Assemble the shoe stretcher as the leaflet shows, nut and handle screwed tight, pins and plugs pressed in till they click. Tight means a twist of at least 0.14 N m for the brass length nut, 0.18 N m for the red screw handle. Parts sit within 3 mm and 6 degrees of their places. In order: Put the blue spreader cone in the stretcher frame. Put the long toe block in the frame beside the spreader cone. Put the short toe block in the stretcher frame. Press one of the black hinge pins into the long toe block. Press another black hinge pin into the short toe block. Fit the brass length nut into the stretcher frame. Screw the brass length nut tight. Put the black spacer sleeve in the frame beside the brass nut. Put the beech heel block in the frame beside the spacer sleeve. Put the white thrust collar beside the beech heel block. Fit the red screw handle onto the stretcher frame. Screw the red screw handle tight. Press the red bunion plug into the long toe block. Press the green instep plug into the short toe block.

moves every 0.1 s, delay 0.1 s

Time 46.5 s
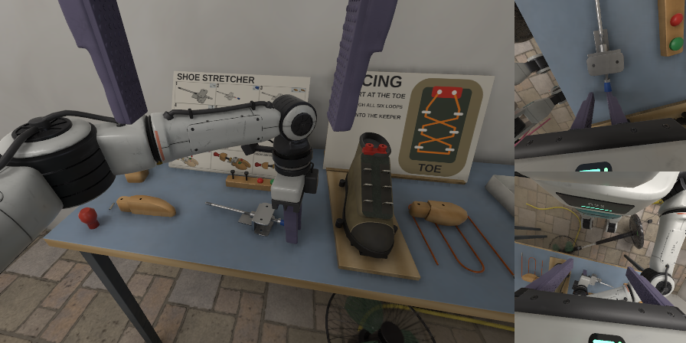C536 R497517286500600500400500507128e560471251 L520604333510599497532500595029e445537303 E504536

hold
hold
hold
L504486499500500500531
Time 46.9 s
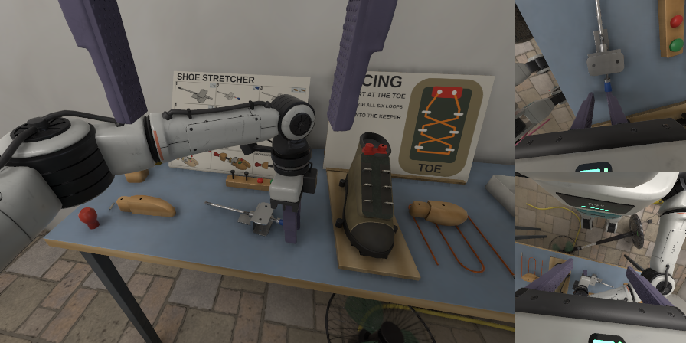C536 R497517286500600500400500507128e560471251 L520604333510599497532500595029e445537303 E504536

L506473498
L497467500500499499500
L482468505499498497500e480485499
L465472510498497493500e460490499
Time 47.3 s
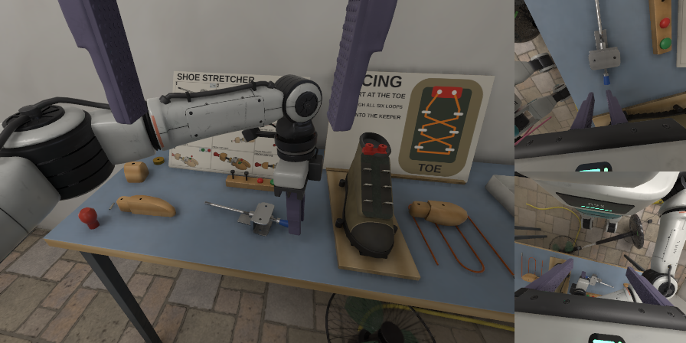C536 R497517286500600500400500507128e560471251 L520594333510599497531500595029e445533303 E504536

L453479513497497492500e447497496
L446488515497497491500
L444496515497496491500
L444500515497496491500
